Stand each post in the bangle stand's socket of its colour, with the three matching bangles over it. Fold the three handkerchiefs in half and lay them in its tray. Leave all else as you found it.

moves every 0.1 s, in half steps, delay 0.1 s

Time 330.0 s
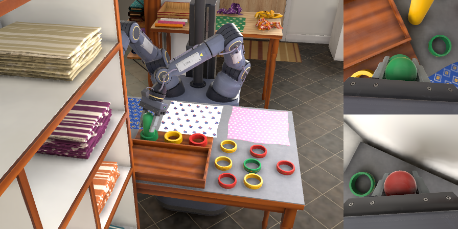C533 R394723549452587485470500595048e451638623 L470719555467587462424500565049e557637600

hold
hold
hold
L504498502500500500535
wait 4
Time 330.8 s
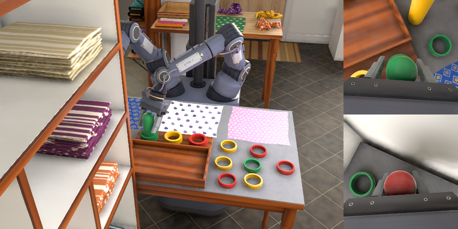C533 R394723549452587485470500595048e451638623 L470719555468587462424500565083e558637600

L501498502
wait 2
R501478502 L506486508
R504456502 L511472514
R514436505500496500500 L516458521
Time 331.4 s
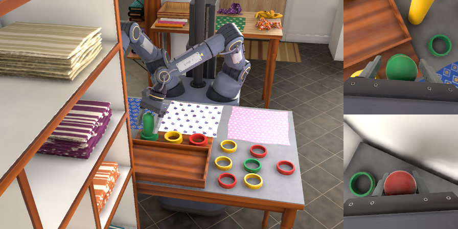C533 R394722549452587485470500595048e451637624 L470718555468587462424500565084e558636600

R528430506500490500500 L520452522
R546428510500482500500 L522444526
R562428515500476500500 L526438528
R572430518500472500500 L535438526500498500500
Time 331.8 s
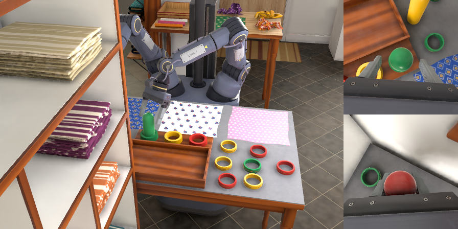C533 R401706551454587481461500592048e454628634 L474706560467586462424500565084e566629606

R572432518500472500500 L547444522499496498500
R571432516500472500500 L563458509500492500500
R575434515500470500500 L573476499502490499500
R583440512500468500500 L581486493502490499500
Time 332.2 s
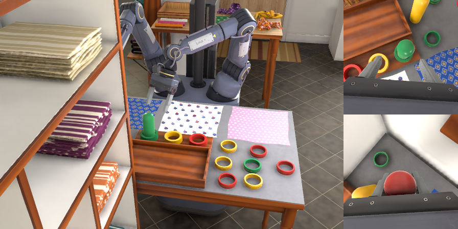C533 R413694554458586472445500583048e455623644 L483697564469586460422500563084e573625611

R587452508500468500500 L578490493500490500500
R592466502500468500500 L579490491500488500500
R596476496500466500500 L581490490500488500500
R598488492500466500500 L581490490500488500500
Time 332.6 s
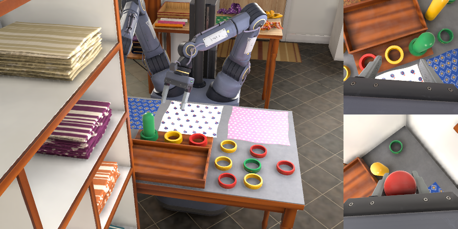C533 R432684555465586463427500568048e457619654 L500694562472587459417500556084e584622617

R598496489500466500500 L578492490500488500500
R603500489500464500500 L579492491500488500500
R601500490500466500500 L579494491499488498500
R603500489500466500500 L579496491502488499500
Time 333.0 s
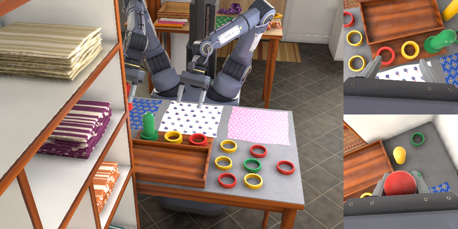C533 R452683553475586456412499548048e458618655 L516693559475586456413500549084e594620625

R600500488500466500500 L578498490502488499500
R601500490500464500500 L578498490500488500500
R599498491499464498500 L578500490500488500500
R599498491499466498500 L578502490500488500500
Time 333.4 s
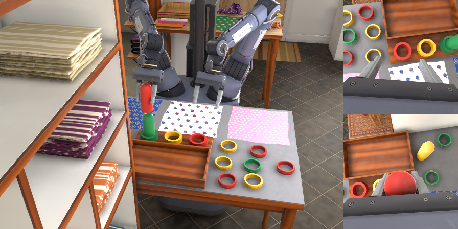C533 R474683550487586451403499523048e461618653 L533692557479587454409500541084e601618634

R599500491502466499500 L579504487499486498500
R602500491500466500500 L579506487499486498500
R601502490500466500500 L579508487500488500500
R599510491500468500500 L578510490500488500500
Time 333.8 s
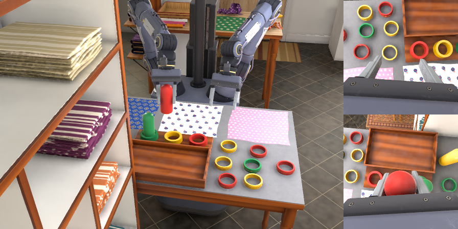C533 R495683547500587450400499499048e464619648 L550693554484586452405501533084e604618641

R591524490500474500500 L577510488500486500500
R584542491499480498500 L577510488500486500500
R569558492499488498500 L574510488500488500500
R558570493 L570510489499488498500
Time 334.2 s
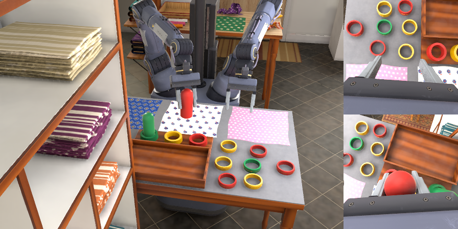C533 R517690544510587451402499478048e472622638 L568696550489587451403500523084e606618646

R546574494 L564508488499488498500
R529570498 L557506491500490500500
R513562500 L548506493500492500500
R503548500 L535504496499494498500
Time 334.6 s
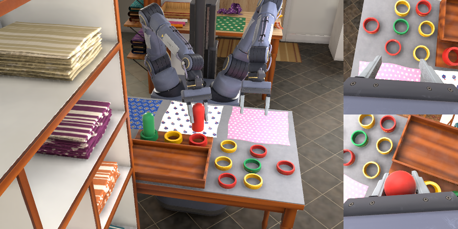C533 R525704543511586451403499477048e478625633 L580698548492587451401500516084e606618646

R498536501 L524502499
R498518504 L513500500500498500500
R498502504
hold
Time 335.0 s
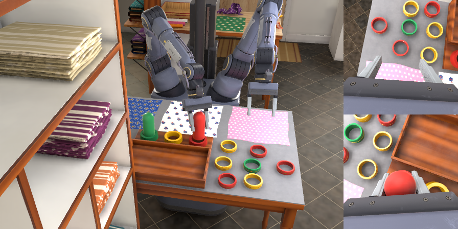C533 R526712543511586451403499477048e480626630 L586699547494586450401500513084e606618647

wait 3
R497498502 L497498502
hold
hold
R498498501
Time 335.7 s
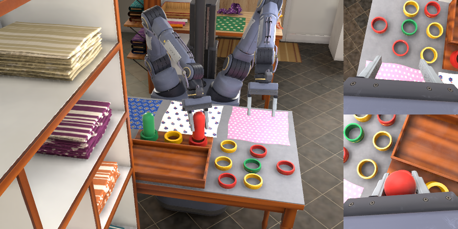C533 R525712543511586451403499477048e480626630 L586699547494587450401500513084e606618646

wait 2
R498502504
R498506504
R498506504
R497506502
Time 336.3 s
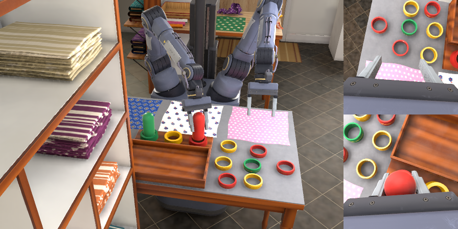C533 R525713543511586451403499477048e480626630 L586699547494587450401500513084e606618646

R498506501
R498508501
R500506503
R500506503
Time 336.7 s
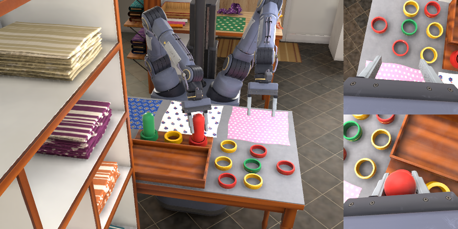C533 R525715543511586451403499477048e480627629 L586699547494586450401500513084e606618646

R500506503
R498508501
R498506501
R500506503
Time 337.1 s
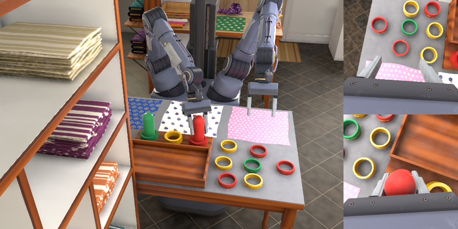C533 R525717543511586451403499477048e481627629 L586699547494586450401500513084e606618646

R498506504
R498508504
R498508501
R498506501
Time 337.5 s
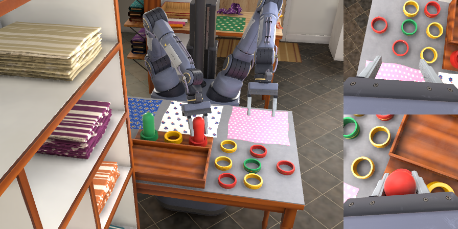C533 R525719543511586451403499477048e481628628 L586699547494586450401500513084e606618646

hold
R498498501
hold
hold
hold
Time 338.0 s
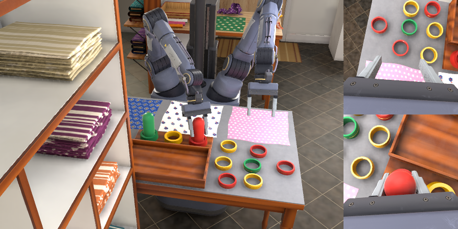C533 R525719543511586451403499477048e481628628 L586699547494587450401500513084e606618646

hold
hold
R500498503500500500536
hold
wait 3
